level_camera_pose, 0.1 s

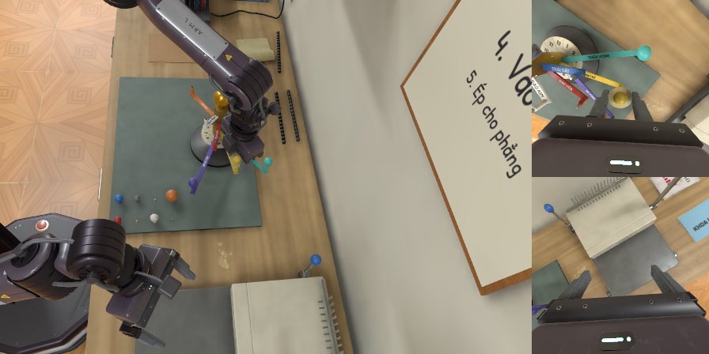R -46 703 141, 45 88 -16, -32 0 -95, 110. L 64 818 525, 0 100 0, 57 0 -82, 41. Base. Camera 984, 14 85 50, 99 -16 0
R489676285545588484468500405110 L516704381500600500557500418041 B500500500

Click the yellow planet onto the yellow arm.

L516705381500600500557500418027
